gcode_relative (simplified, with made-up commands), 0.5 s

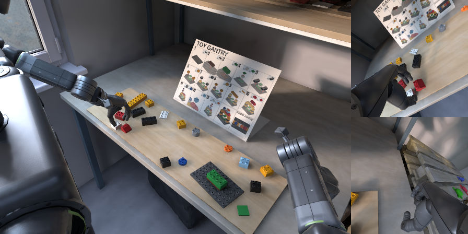R 618 -212 90, 1 0 -100, 89 -45 1, 26, tips 16 18 106, 16 75 107, 6 44 74, -10 40 66, -22 39 60. L 315 423 60, 0 0 -100, -97 -25 0, 39, tips 15 -20 124, 24 -74 125, 6 -73 125, -10 -40 66, -21 -39 60. Base. Camera 73 -343 705, 43 64 -63, 83 -56 0

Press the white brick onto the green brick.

T1 G91 G1 X-0.5 Y0.2 Z0.4 A0.0 B0.0 C0.0 S26.3
T2 G91 G1 X-8.4 Y23.1 Z-10.2 A0.0 B0.0 C0.4 S38.7
